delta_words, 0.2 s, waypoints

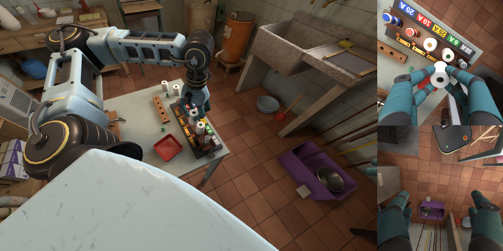R 455 287 20, 0 100 0, -54 0 84, 112, tips 19 -66 131, 19 66 131, -19 66 131, -19 -66 131. L 19 368 293, -1 100 -1, 83 0 -56, 16, tips 18 16 130, 19 -16 130, -19 -16 131, -19 16 130. Base. Head 35 57. Camera 541, 0 84 54, 100 0 0

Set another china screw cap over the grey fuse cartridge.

R right 0 L right 14 up 8 near 7 ccw 28 close 15t500492497i501513495m501515494r501486495 B500500500
